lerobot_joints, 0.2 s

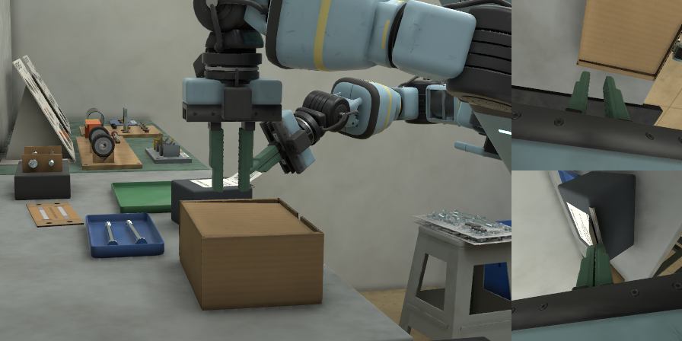R joints 139 97 -106 130 -103 28 -70, 511 -361 93, 78 40 -48, -48 -9 -87, 0. L joints 142 12 -93 53 104 -100 -50, 648 111 157, 0 -1 -100, -100 3 0, 20. Torso joints 274. Base. Camera 843 1056 320, -23 -96 -15, -97 23 1
{"right_j1.pos": 139.1, "right_j2.pos": 97.3, "right_j3.pos": -106.4, "right_j4.pos": 129.8, "right_j5.pos": -103.4, "right_j6.pos": 28.1, "right_j7.pos": -70.2, "right_grip.pos": 0, "left_j1.pos": 142.1, "left_j2.pos": 12.0, "left_j3.pos": -93.3, "left_j4.pos": 53.1, "left_j5.pos": 103.5, "left_j6.pos": -99.6, "left_j7.pos": -50.1, "left_grip.pos": 19, "t1.pos": 274.3, "forward.pos": 0.0, "left.pos": 0.0, "turn_left.pos": 0.0}

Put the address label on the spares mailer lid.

{"right_j1.pos": 145.8, "right_j2.pos": 97.8, "right_j3.pos": -102.7, "right_j4.pos": 130.1, "right_j5.pos": -95.5, "right_j6.pos": 36.6, "right_j7.pos": -72.6, "right_grip.pos": 0, "left_j1.pos": 142.2, "left_j2.pos": 12.1, "left_j3.pos": -93.3, "left_j4.pos": 53.2, "left_j5.pos": 103.6, "left_j6.pos": -99.7, "left_j7.pos": -50.0, "left_grip.pos": 19, "t1.pos": 273.4, "forward.pos": 0.1, "left.pos": -0.2, "turn_left.pos": 0.0}
